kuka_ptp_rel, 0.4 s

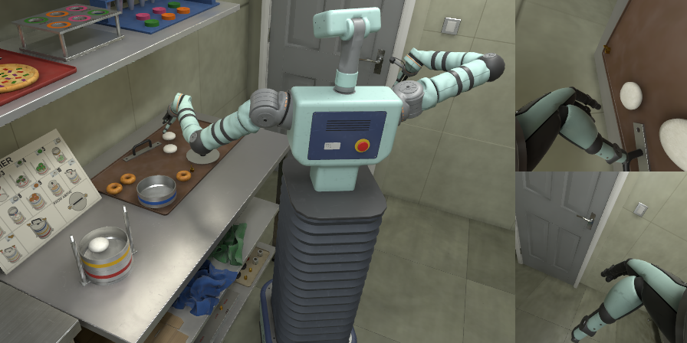R joints 103 103 -105 123 -133 63 -98, 458 -383 1169, 22 27 -94, 77 -63 0, 81, tips 13 -10 103, 18 89 104, 3 90 105. L joints 20 45 8 71 34 -67 5, 500 626 957, -5 54 -84, -100 -10 0, 51, tips 13 4 104, 13 -83 105, 6 -37 62. Torso joints 360. Base. Camera -1177 403 1884, 81 -10 -57, -9 -99 4

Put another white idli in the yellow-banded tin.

R: PTP_REL {A1 0.05, A2 0.19, A3 0.02, A4 0.22, A5 -0.07, A6 0.09, A7 0.00}
L: PTP_REL {A1 9.00, A2 -2.06, A3 -6.88, A4 -15.35, A5 -4.40, A6 13.01, A7 -8.19}
L: GRIP(50.9)
